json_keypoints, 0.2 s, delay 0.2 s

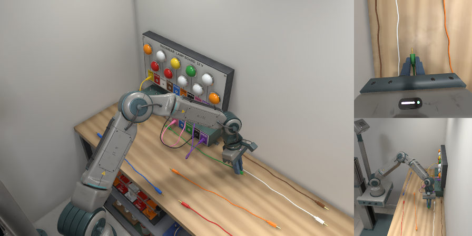R 626 -199 50, 2 -34 -94, -100 -8 0, 12. Base. Camera -47 -486 960, 54 50 -68, 69 -72 1
{"arm": {"points": [622.8, -157.8, 163.2, 641.7, -197.4, 50.4, 609.5, -199.8, 50.4]}, "base": [0.0, 0.0, 0.000]}

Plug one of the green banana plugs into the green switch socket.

{"arm": {"points": [596.3, -287.4, 192.7, 615.9, -324.6, 79.8, 596.2, -329.6, 79.9]}, "base": [-0.1, 0.0, 0.000]}
